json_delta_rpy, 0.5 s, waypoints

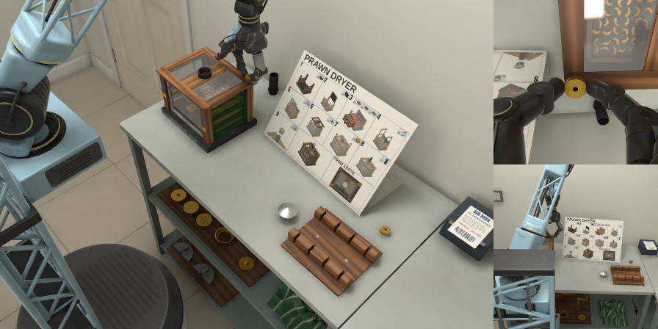R 680 -109 207, 0 0 -100, 16 99 0, 24, tips 0 -25 176, 30 120 161, 0 22 178, -30 120 162. Camera -138 -921 1066, 47 48 -74, 71 -71 0

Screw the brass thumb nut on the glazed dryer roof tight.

{"arm": {"position": {"x": 0.5, "y": -0.4, "z": -0.5}, "rotation": {"roll": 0.1, "pitch": 0.1, "yaw": -58.7}, "grip": 0.04, "thumb": {"thumb_x": 0.0, "thumb_y": 12.0, "thumb_z": -4.0}, "index": {"index_x": 0.0, "index_y": -11.0, "index_z": 8.0}, "middle": {"middle_x": 0.0, "middle_y": -18.0, "middle_z": -7.0}, "ring": {"ring_x": 0.0, "ring_y": -10.1, "ring_z": 7.7}}}
